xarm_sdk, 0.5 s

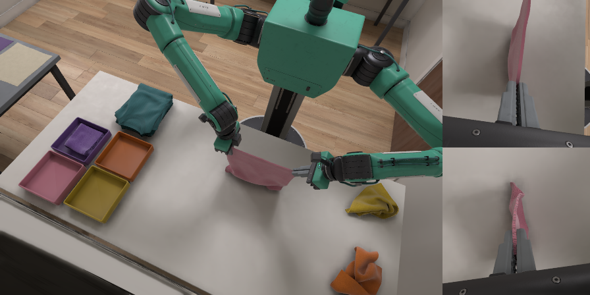R 517 -108 209, -7 17 -98, -100 1 7, 3. L 518 134 244, -6 -59 -80, -100 0 7, 3. Base. Camera 978 22 1049, -47 -17 -86, -40 91 4
right.set_servo_cartesian([516.9, -108.1, 209.5, 176.0, 9.8, -91.1])
right.set_gripper_position(24)
left.set_servo_cartesian([517.5, 133.6, 244.1, 175.0, -36.2, -87.0])
left.set_gripper_position(20)
base.move(0.0, 0.0, 0.0)

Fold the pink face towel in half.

right.set_servo_cartesian([566.3, -108.3, 165.8, 172.2, 9.6, -91.7])
right.set_gripper_position(27)
left.set_servo_cartesian([570.2, 133.8, 200.6, 170.5, -35.8, -84.3])
left.set_gripper_position(25)
base.move(0.0, 0.2, 0.0)
